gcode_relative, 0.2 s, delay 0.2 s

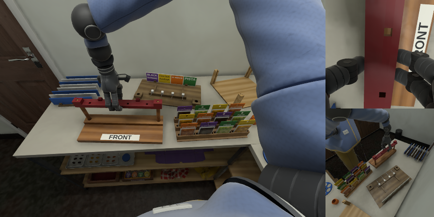R 649 31 167, 1 -1 -100, -94 34 -1, 37, tips 0 -30 176, 15 30 178, -15 30 178. Base. Camera 132 -28 636, 64 -21 -74, -32 -95 0

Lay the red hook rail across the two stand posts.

G91 G1 X0.3 Y0.2 Z-0.7 A0.0 B0.0 C0.0 S22.3
M100 (thumb) 0.0 -16.8 6.4
M100 (index) 0.0 12.7 3.9
M100 (middle) 0.0 12.7 4.0
